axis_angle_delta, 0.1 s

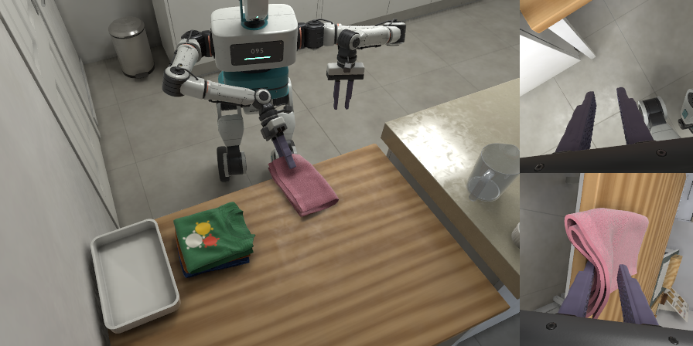R 583 62 837, 79 29 -54, 51 18 84, 33. L 338 300 872, 21 -2 -98, -10 -100 0, 31. Base. Camera 1497 -130 1952, -63 6 -78, 12 99 -2

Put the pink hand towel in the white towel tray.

right position: -0.3 -0.1 -0.5; rotation: -0.16 0.51 -0.84 0.1; gripper: 2.9
left position: 0.0 0.0 0.0; gripper: 3.1
base: 0.0 0.0 0.0
